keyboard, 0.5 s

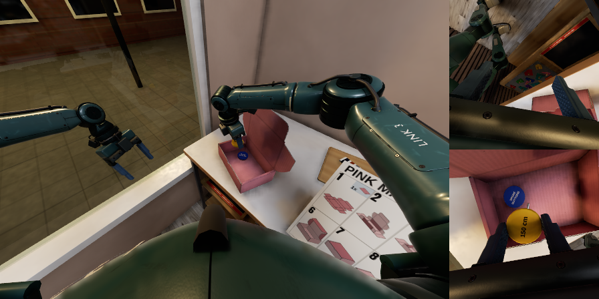R 52 427 447, 27 96 10, 40 -2 -92, 48. L -302 430 323, 39 90 -17, 36 2 93, 88. Base. Head -4 47. Camera 575, 0 73 68, 100 0 0

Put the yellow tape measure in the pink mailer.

R> a18 f93 w12 x9
